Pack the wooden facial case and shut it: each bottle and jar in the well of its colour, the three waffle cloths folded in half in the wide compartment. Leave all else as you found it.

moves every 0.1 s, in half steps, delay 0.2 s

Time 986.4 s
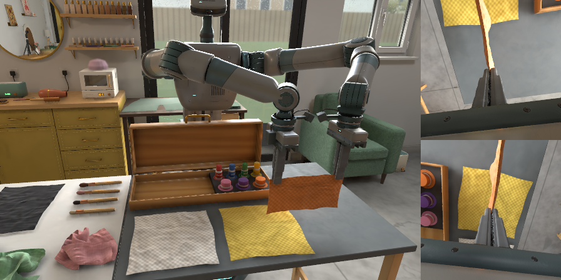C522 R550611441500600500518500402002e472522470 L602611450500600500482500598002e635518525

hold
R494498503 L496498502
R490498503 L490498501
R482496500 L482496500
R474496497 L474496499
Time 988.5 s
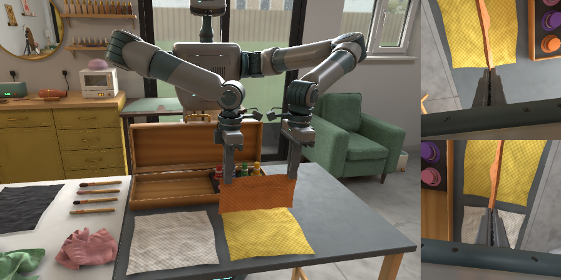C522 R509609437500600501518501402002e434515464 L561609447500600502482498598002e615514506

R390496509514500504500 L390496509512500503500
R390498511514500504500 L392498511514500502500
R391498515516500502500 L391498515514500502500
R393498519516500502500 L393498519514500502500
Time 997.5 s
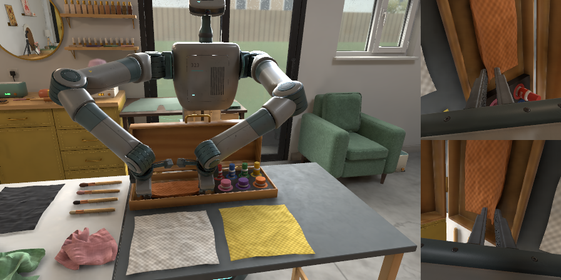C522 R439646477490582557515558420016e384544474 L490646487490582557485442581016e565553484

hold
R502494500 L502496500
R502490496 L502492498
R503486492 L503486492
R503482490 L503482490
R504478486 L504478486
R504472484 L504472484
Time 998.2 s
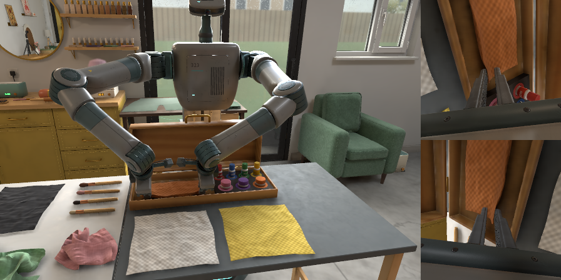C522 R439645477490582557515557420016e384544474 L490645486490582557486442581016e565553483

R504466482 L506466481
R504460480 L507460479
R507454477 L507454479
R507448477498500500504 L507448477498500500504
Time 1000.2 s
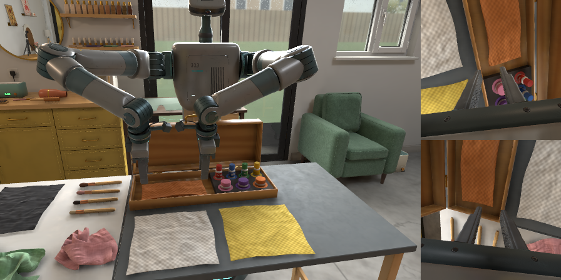C522 R441621465494595530517531406041e375525479 L492621474495595530483469594042e569525484

R540492489490500497500 L540492487490500499500
R548492486488500497500 L548492484488500499503
R561490481488500497500 L561492481488500499500
R569492478486500498504e554486472 L569492476486500496500
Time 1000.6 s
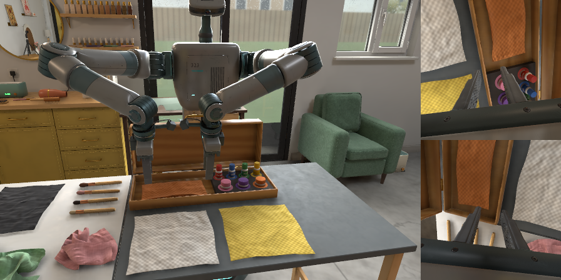C522 R446620463495597525517526405043e376524478 L497620472495597525483474595045e572522484

R580492473486500498500 L580492471486500496500
R588492468486500498500 L589492466486500496503e558482521
R599492466486500496500 L599494462486500498500e569482526
R603494464486500496503 L606494458486500498500
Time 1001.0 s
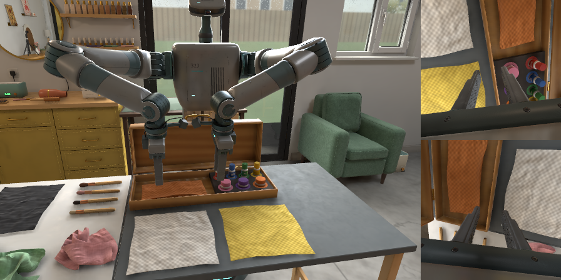C522 R457619459496598518517519403047e384522474 L508620468497598518483482597048e580519487

R607496462484500496500 L610496459486500496500
R609498461484500496500 L610498459486500496500
R609502461486500496500 L608502457486498496500
R607508460486500496500 L608508455486498496500
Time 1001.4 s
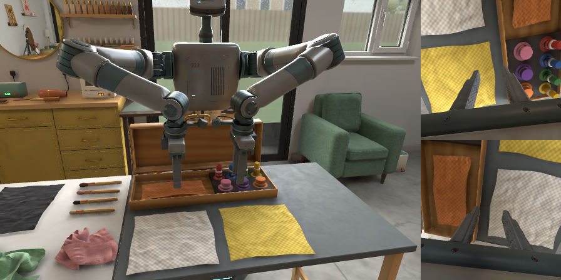C522 R473619453498599511517511402050e397521469 L524619461498599511483489598048e592516492

R605518460488500497500 L606518456488498499500
R603526460488500499500 L604526456490500499500e553520527
R600536460490500499500e605530482 L602536458492500499500
R597544461492500499500e604536486 L598544457492500497500
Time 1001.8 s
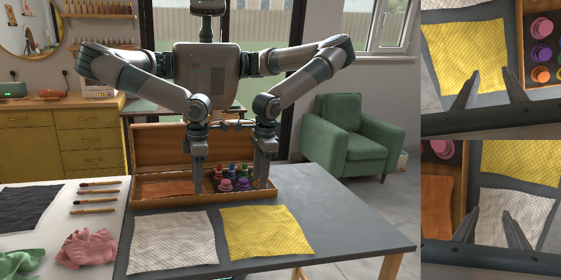C522 R490621446499600504518505402050e412523464 L542621454499600504482496598048e603516497

R591552461494500497500 L592552459
R583558464 L585558460
R568562468 L571562464
R553564474 L556564470
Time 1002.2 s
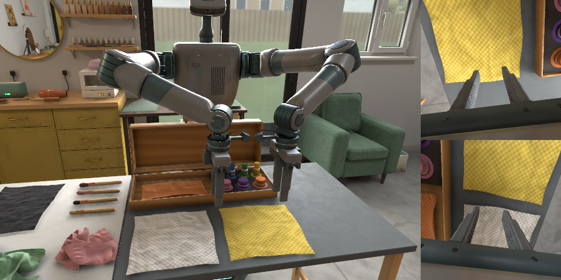C522 R506628439499600501518501402050e428528462 L557628447500600500482500598048e610520501

R538560482 L539558478
R526552487 L526550485
R515540492 L515538492
R509526495 L509526495
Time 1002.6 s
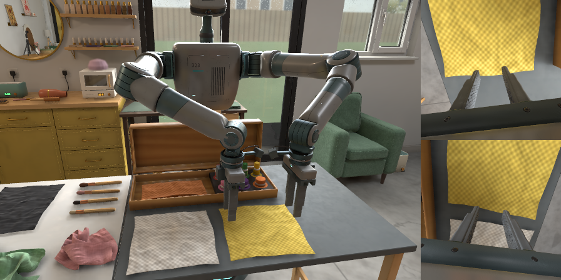C522 R515638435500600501518501402050e440537462 L567638442500600500482500598048e612529501

R504514498 L504514498
hold
hold
L498498502
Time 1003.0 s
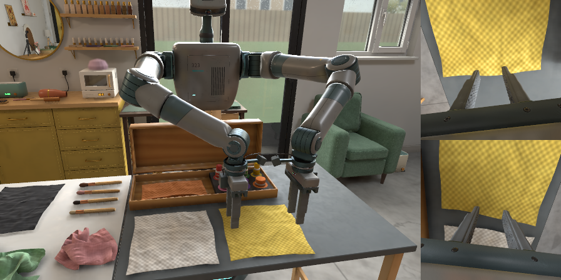C522 R516643434500600500518500402050e443541462 L569643440500600500482500598048e612533501

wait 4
R496498502 L496496502
R494498501
hold
hold
L498498502
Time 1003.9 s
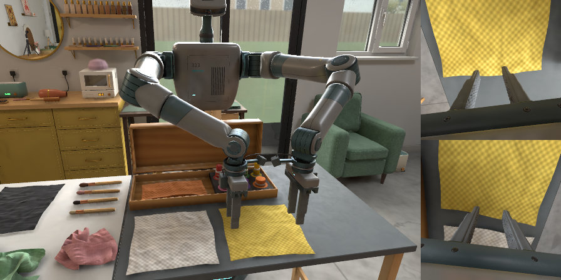C522 R516643434500600500518500402050e443541462 L568643440500600500482500598048e612533500

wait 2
R500504502 L498506504500502500500
R498514502500502500500 L498514504500504500500
R498528502500504500500 L498528504500506500500
R498538502500506500500 L498538504500508500500
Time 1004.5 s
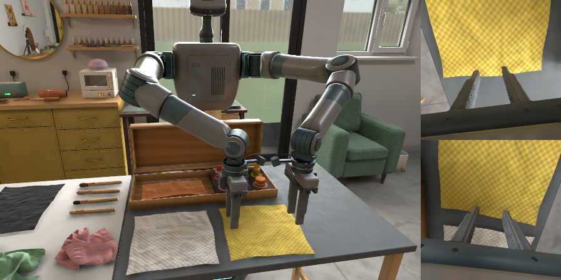C522 R516643434500600500518500402050e443541462 L568644440500600500482500598048e612533500

R500538504500506500500 L498538504500508500500
R500532504498506500500 L498530502
R500518502 L498516502500504500500
hold
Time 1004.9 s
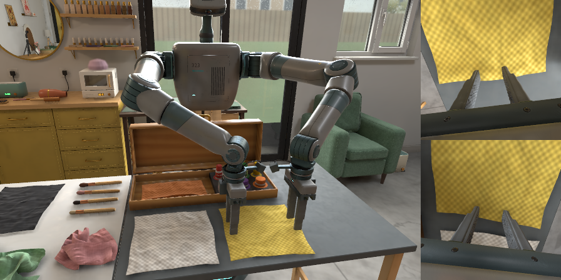C522 R516649434500600501515501401050e444545462 L568649441500600500486500599048e611537500

hold
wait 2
R498500502 L500502502
R498502502 L500504502
R498506502 L498506502
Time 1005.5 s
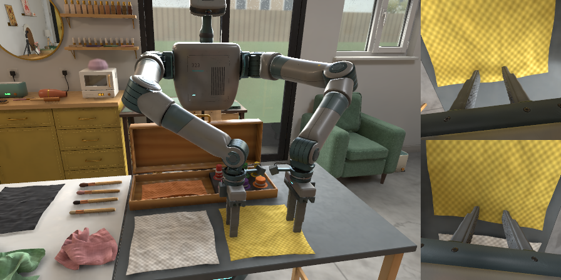C522 R516651434500600500513500401050e445547463 L568651441500600500487500599048e611538499

R498506502 L498506502
R498506502 L498506502
R498506502 L498506502
R498506502
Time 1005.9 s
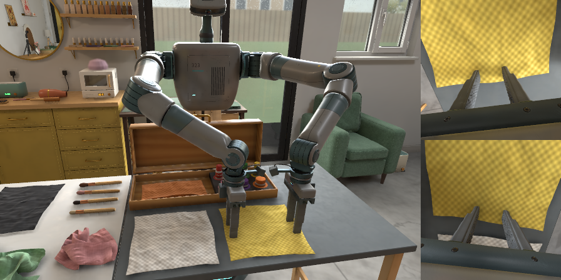C522 R516652434500600500513500401050e445547463 L568652441500600500487500599048e610539499

hold
hold
hold
hold
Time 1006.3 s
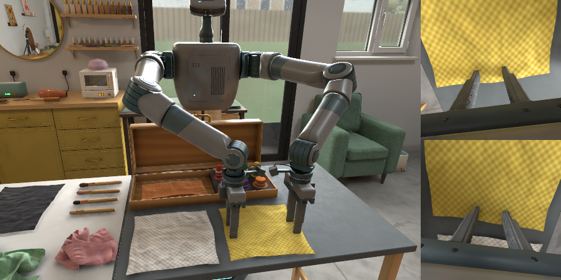C522 R516652434500600500513500401050e445548463 L568652441500600500487500599048e610539499

R498504502500500500493 L498504502500500500495
hold
hold
hold
R498504502500500500494 L498504502500500500494
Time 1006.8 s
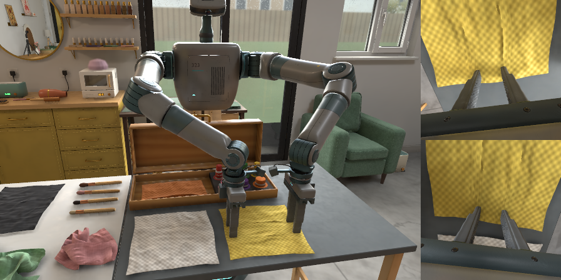C522 R516652434500600500513500401044e445548463 L568652441500600500487500599044e610539499

hold
R498502502500500500493 L498504502500500500493
hold
R498504502500500500494 L500504504500500500494
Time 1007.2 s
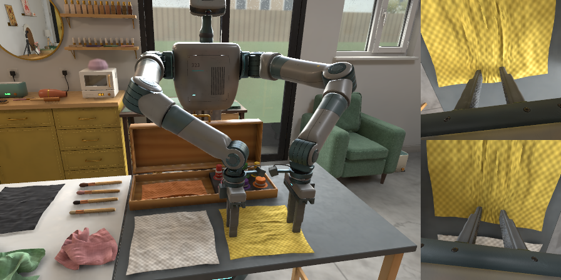C522 R516652434500600500513500401032e445548463 L568652440500600500487500599032e610539499

hold
R498504502500500500494 L500504504500500500494
hold
R498504504500500500494 L500504502500500500494
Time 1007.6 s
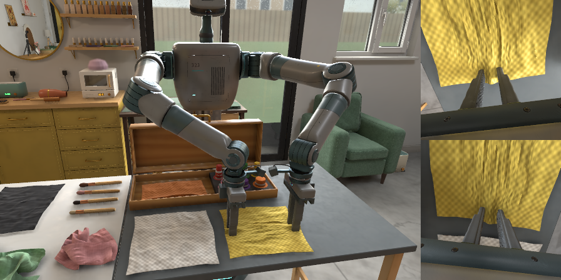C522 R516652434500600500513500401021e445548463 L568652441500600500487500599022e610539499

hold
R498504502500500500494 L500504502500500500494
hold
R498504502500500500497 L500506502500500500497
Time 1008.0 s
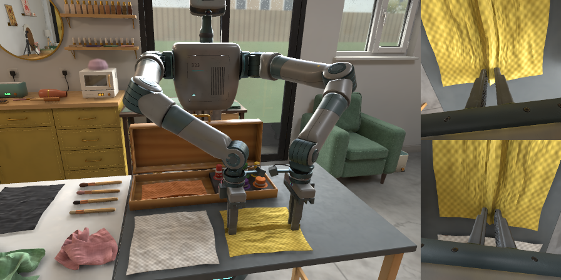C522 R516652434500600500513500401011e445548463 L568652441500600500487500599011e610539499

hold
R498504502500500500495 L500504502500500500495
hold
hold
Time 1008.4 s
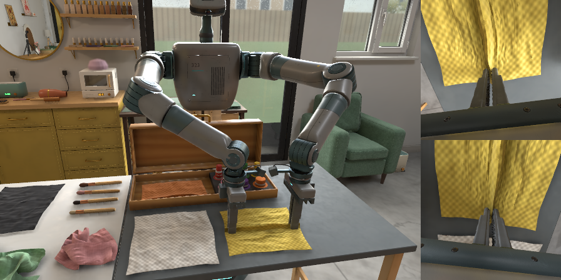C522 R516652434500600500513500401002e445548463 L568652440500600500487500599002e610539499

L498506504
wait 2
R498500502 L500502504
R498498502 L500500504
R498492502 L500496504
R498488502 L500490504
R498482502 L498484504
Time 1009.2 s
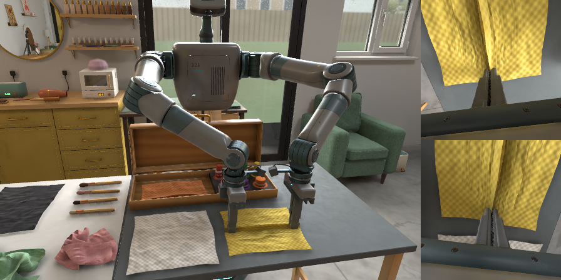C522 R516652434500600500513500401002e445548463 L568652440500600500487500599002e610539499

R498480502 L498480504
R498478502 L498476504
R498478502 L498478504
R498478502 L498478502
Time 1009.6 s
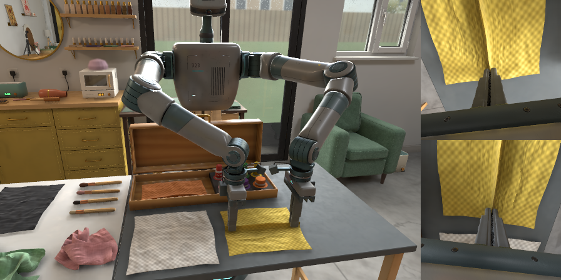C522 R516650434500600500513500401002e445546462 L568650441500600500487500599002e611538500

R498478500 L500478502
R498476500 L500476502
R498476502 L500476502
R498476502 L498476502
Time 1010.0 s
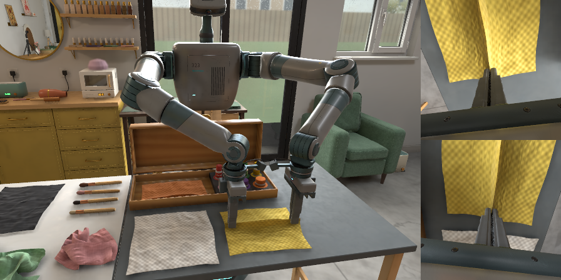C522 R516647434500600500513500401002e444544462 L568647441500600500487500599002e611536500

R498478502 L498476504
R498478502 L498476504
R498478502 L498478504
R498478502 L498478502
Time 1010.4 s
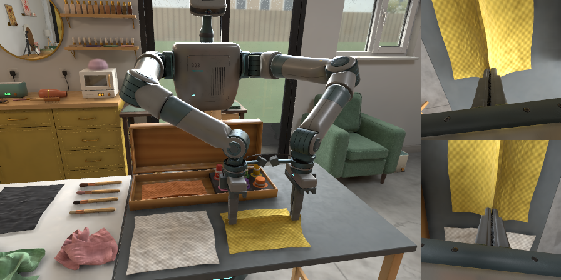C522 R516643434500600500513500401002e443542462 L568643441500600500487500599002e612534501

R498478502 L498476502
R498478502 L500476502
R498478502 L500476504
R498476502 L500478504
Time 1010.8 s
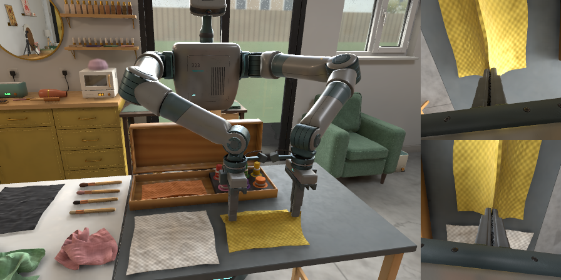C522 R516640433500600500513500401002e443540462 L568640441500600500487500599002e613532501

R498476502 L498478504
R498476502 L498476504
R498478502 L498476504
R498478502 L498476502
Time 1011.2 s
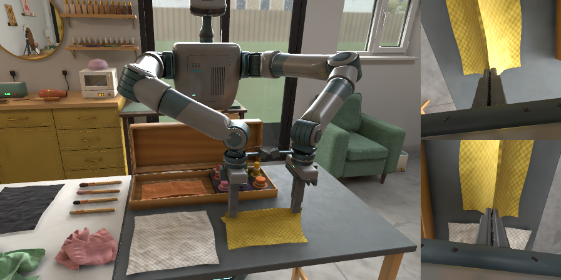C522 R516637433500600500513500401002e442538462 L568637441500600500487500599002e614530502

R500478502 L498476502
R500476502500498500500 L498476504
R500478502 L500476504
R498478504 L500476504500498500500
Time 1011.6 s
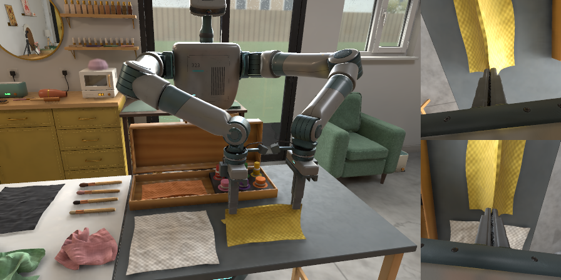C522 R516633433500600500513500401002e442536462 L568633441500600500487500599002e614528502

R498478504 L498476504
R498476504 L498476504
R498476502 L498478504
R498476502500498500500 L498478504e496486500
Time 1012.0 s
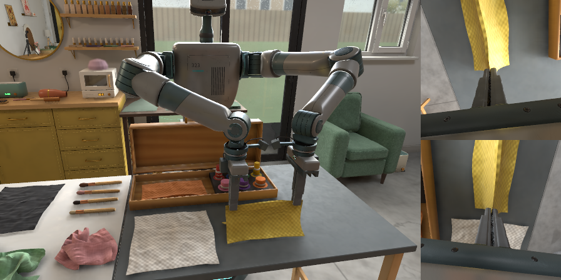C522 R516630434500600500514500401002e441534462 L568630442500600500486500599002e615526503

R498478502 L498478504500498500500
R498478504 L498476504
R498478504 L498476504
R498476502500498498500 L498476504
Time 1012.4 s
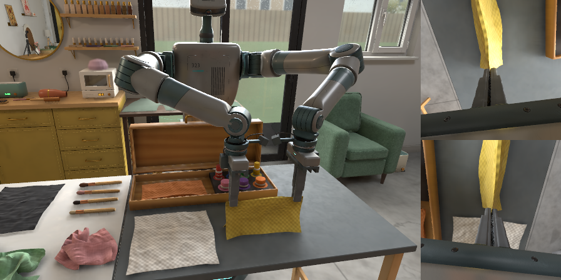C522 R516627434500600500515500401002e441532462 L568627442500600500486500599002e615523504

R498476502 L497476506
R498476502 L497476506500498500500
R498478504 L498476504
R498478504 L498476504
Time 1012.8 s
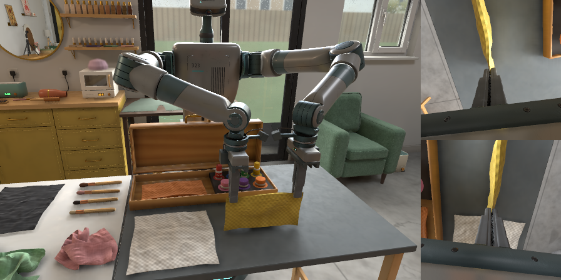C522 R516623434500600500516500401002e440530462 L568623442500600500485500599002e616521504

R498478504 L500476504
R498478504500498500500 L500478504500498500500
R498478504 L499478506
R498476504 L497478506
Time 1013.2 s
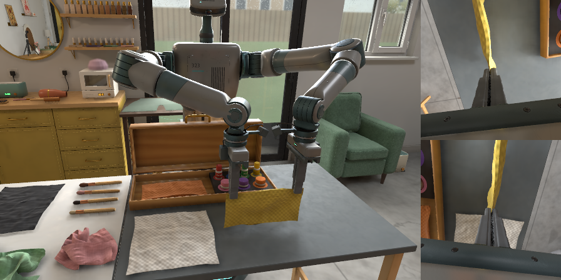C522 R516620434500600500516500401002e439528462 L567620443500600500485500599002e616519505

R498476504 L497476506
R498476504500498500500 L498476504500498500500
R498478504 L498476504
R498478504 L498476504
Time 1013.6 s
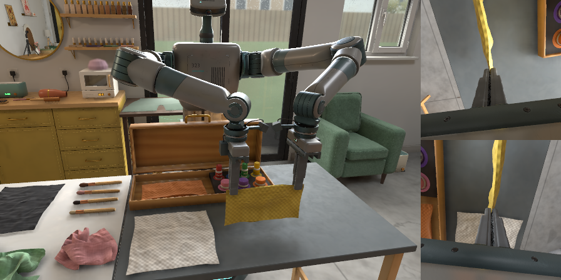C522 R516616434500600500516500401002e439526462 L567616443500600500484500599002e617518506

R498478504 L497476506
R498478504 L497478506
R498478504 L497478506
R498482502 L498482504
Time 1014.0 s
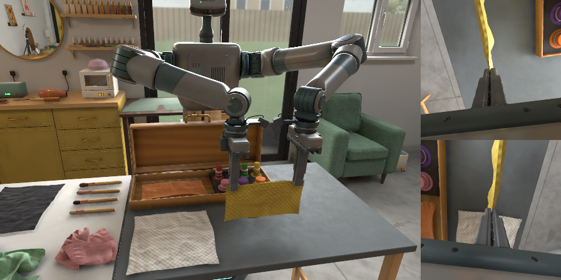C522 R516613434500600500517500401002e438524462 L567613443499600500483500599002e617516507

R498486502502498500500e504492502 L498484502500498500500
R498490502 L498490502
hold
R498496504500500500500
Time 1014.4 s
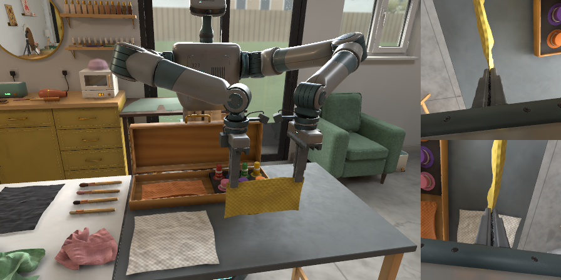C522 R516611434500600500518500402002e438522462 L567610444499600500483500598002e617514507

hold
R498498502
hold
hold
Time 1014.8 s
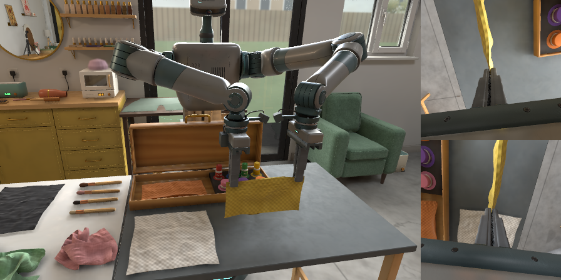C522 R516610434500600500518500402002e438521463 L567610444499600500482500598002e617514507

hold
hold
hold
hold
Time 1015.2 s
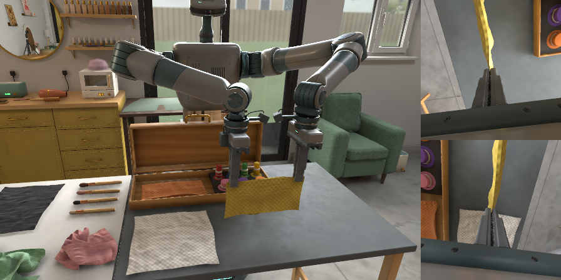C522 R516610434500600500518500402002e438521463 L567610444499600500482500598002e617514507

hold
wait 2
R494498503 L494498501
R490498503 L490498501
R482498500 L482496500
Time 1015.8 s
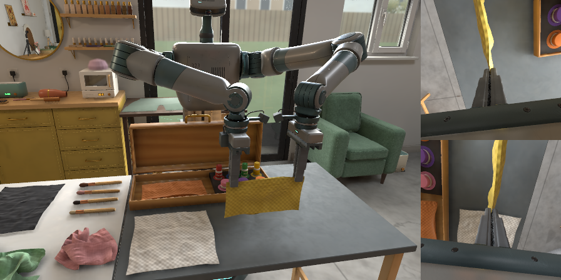C522 R516610434500600500518500402002e438521463 L567610444499600500482500598002e617514507

R476496499 L476496501
R468496498 L468496500
R460496499 L460496499e470496478
R452496500 L452496498
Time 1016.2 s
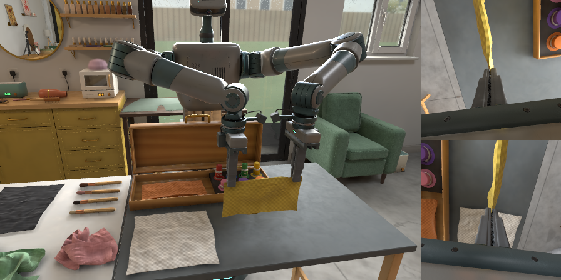C522 R514610434500600500518500402002e436521463 L565610444499600500482500598002e616514507

R443496501 L446494500
R436494500502500500500 L437494503502500500500
R429494504504500500500 L431494506504500500500
R423494507508500503500 L422496509508500501500
